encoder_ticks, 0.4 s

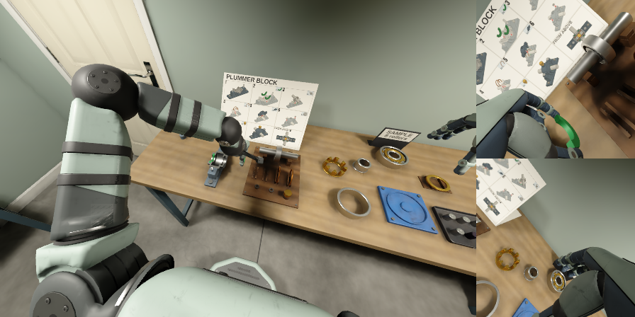R joints 169 58 47 103 80 -19 -52, 449 -356 343, 0 0 -100, 100 0 0, 81, tips 13 -10 103, 18 89 104, 3 90 105, -11 90 102. L joints 125 20 51 113 52 16 -1, 516 93 99, -1 -2 -100, -100 1 1, 32, tips 12 -8 104, 12 -68 105, 6 -37 53, -8 -35 47. Torso joints 721. Base. Head 14 52. Camera 127 17 598, 60 15 -79, 25 -97 0
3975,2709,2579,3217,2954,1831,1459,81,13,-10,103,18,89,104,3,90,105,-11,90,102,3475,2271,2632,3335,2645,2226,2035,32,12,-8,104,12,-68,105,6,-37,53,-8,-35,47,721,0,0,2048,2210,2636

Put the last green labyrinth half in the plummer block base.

3974,2710,2578,3216,2955,1832,1456,81,13,-10,103,18,89,104,3,90,105,-11,90,102,3511,2436,2547,3379,2580,2241,1882,17,13,-21,103,14,-56,103,6,-38,53,-8,-36,47,721,0,0,2048,2210,2636
